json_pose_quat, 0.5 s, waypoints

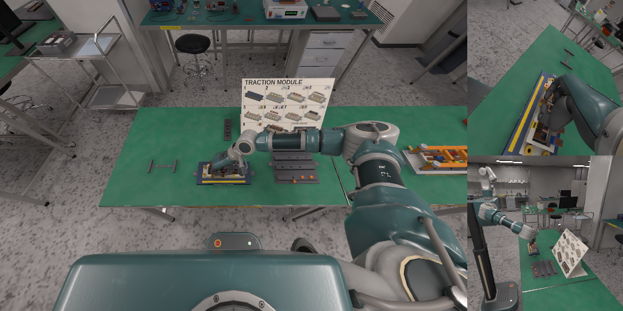R 388 46 50, -13 -4 -99, 1 100 -4, 3, tips 18 33 107, 19 58 108, 6 44 66, -10 41 59, -22 40 54. Base. Head 0 60. Camera 120 -3 689, 50 0 -87, 0 -100 0
{"arm": {"position": [0.388, 0.046, 0.050], "rotation": [0.064, -0.007, -0.998, 0.020], "gripper": 0.003, "thumb": [0.018, 0.033, 0.107], "index": [0.019, 0.058, 0.108], "middle": [0.006, 0.044, 0.066], "ring": [-0.010, 0.041, 0.059], "little": [-0.022, 0.040, 0.054]}, "base": [0.000, 0.000, 0.000], "head": [0.002, 1.050]}

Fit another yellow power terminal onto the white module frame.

{"arm": {"position": [0.387, 0.046, 0.044], "rotation": [0.063, -0.006, -0.998, 0.020], "gripper": 0.000, "thumb": [0.019, 0.036, 0.105], "index": [0.019, 0.055, 0.106], "middle": [0.006, 0.044, 0.067], "ring": [-0.011, 0.042, 0.059], "little": [-0.021, 0.040, 0.054]}}
